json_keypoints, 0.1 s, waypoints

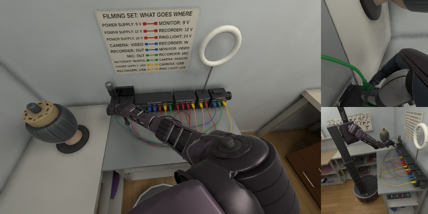R 652 -77 59, 56 -26 -79, 47 88 5, 0, tips 15 30 105, 14 48 106, 5 38 53, -9 36 48, -18 35 43. Base. Head -35 52. Camera 109 -43 702, 50 -35 -79, -58 -82 0
{"arm": {"points": [584.6, -46.2, 153.2, 647.4, -85.8, 58.4, 656.9, -67.8, 59.3], "thumb": [15.1, 30.1, 104.9], "index": [14.0, 48.1, 106.0], "middle": [5.5, 38.0, 53.3], "ring": [-8.9, 35.8, 47.5], "little": [-18.1, 35.2, 43.1]}, "base": [0.0, 0.0, 0.000], "head": [-0.614, 0.908]}

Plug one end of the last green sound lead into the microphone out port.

{"arm": {"points": [590.5, -51.5, 152.7, 653.5, -91.5, 58.2, 662.9, -73.9, 59.1], "thumb": [15.9, 61.1, 89.0], "index": [19.3, 18.3, 89.0], "middle": [5.4, 38.0, 53.7], "ring": [-9.1, 35.9, 47.3], "little": [-17.4, 34.2, 43.9]}, "base": [-0.1, -0.2, 0.000], "head": [-0.615, 0.908]}
